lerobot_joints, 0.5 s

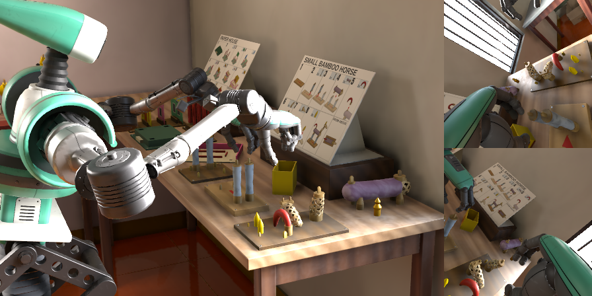R joints 61 87 -34 121 -90 46 -172, 533 -269 212, 30 16 -94, 83 44 34, 40, tips 15 19 124, 23 74 125, 6 75 125, -10 40 66, -21 39 59. L joints 79 33 -57 110 54 -73 8, 560 5 148, 28 4 -96, -58 81 -13, 31, tips 15 -24 124, 24 -70 125, 7 -70 125, -10 -41 61, -22 -40 55. Torso joints 165. Base. Camera -107 -1527 635, 35 89 -28, 93 -38 -3
{"right_j1.pos": 61.0, "right_j2.pos": 87.4, "right_j3.pos": -33.8, "right_j4.pos": 121.4, "right_j5.pos": -90.4, "right_j6.pos": 46.3, "right_j7.pos": -172.5, "right_grip.pos": 42, "right_thumb_x.pos": 15.2, "right_thumb_y.pos": 19.1, "right_thumb_z.pos": 124.0, "right_index_x.pos": 23.3, "right_index_y.pos": 73.8, "right_index_z.pos": 125.1, "right_middle_x.pos": 6.0, "right_middle_y.pos": 74.6, "right_middle_z.pos": 124.8, "right_ring_x.pos": -9.9, "right_ring_y.pos": 39.9, "right_ring_z.pos": 66.1, "right_little_x.pos": -20.9, "right_little_y.pos": 39.1, "right_little_z.pos": 59.2, "left_j1.pos": 79.2, "left_j2.pos": 33.0, "left_j3.pos": -56.6, "left_j4.pos": 109.8, "left_j5.pos": 54.4, "left_j6.pos": -73.0, "left_j7.pos": 8.0, "left_grip.pos": 33, "left_thumb_x.pos": 14.7, "left_thumb_y.pos": -23.7, "left_thumb_z.pos": 124.2, "left_index_x.pos": 23.9, "left_index_y.pos": -69.6, "left_index_z.pos": 125.0, "left_middle_x.pos": 6.6, "left_middle_y.pos": -70.2, "left_middle_z.pos": 125.1, "left_ring_x.pos": -9.9, "left_ring_y.pos": -40.9, "left_ring_z.pos": 60.8, "left_little_x.pos": -21.8, "left_little_y.pos": -40.2, "left_little_z.pos": 54.7, "t1.pos": 165.4, "forward.pos": 0.0, "left.pos": 0.0, "turn_left.pos": 0.0}

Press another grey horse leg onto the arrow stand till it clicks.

{"right_j1.pos": 61.1, "right_j2.pos": 87.4, "right_j3.pos": -33.7, "right_j4.pos": 121.4, "right_j5.pos": -90.4, "right_j6.pos": 46.4, "right_j7.pos": -172.4, "right_grip.pos": 42, "right_thumb_x.pos": 15.3, "right_thumb_y.pos": 18.9, "right_thumb_z.pos": 124.0, "right_index_x.pos": 23.3, "right_index_y.pos": 73.9, "right_index_z.pos": 125.1, "right_middle_x.pos": 6.0, "right_middle_y.pos": 74.7, "right_middle_z.pos": 124.9, "right_ring_x.pos": -10.4, "right_ring_y.pos": 40.2, "right_ring_z.pos": 65.6, "right_little_x.pos": -21.4, "right_little_y.pos": 39.0, "right_little_z.pos": 58.9, "left_j1.pos": 72.6, "left_j2.pos": 45.0, "left_j3.pos": -51.0, "left_j4.pos": 120.5, "left_j5.pos": 47.3, "left_j6.pos": -74.8, "left_j7.pos": 29.0, "left_grip.pos": 34, "left_thumb_x.pos": 14.8, "left_thumb_y.pos": -23.3, "left_thumb_z.pos": 124.3, "left_index_x.pos": 23.9, "left_index_y.pos": -70.7, "left_index_z.pos": 125.0, "left_middle_x.pos": 5.8, "left_middle_y.pos": -71.0, "left_middle_z.pos": 124.5, "left_ring_x.pos": -9.9, "left_ring_y.pos": -39.9, "left_ring_z.pos": 65.8, "left_little_x.pos": -21.0, "left_little_y.pos": -38.4, "left_little_z.pos": 59.1, "t1.pos": 164.6, "forward.pos": 0.2, "left.pos": 0.2, "turn_left.pos": 0.0}
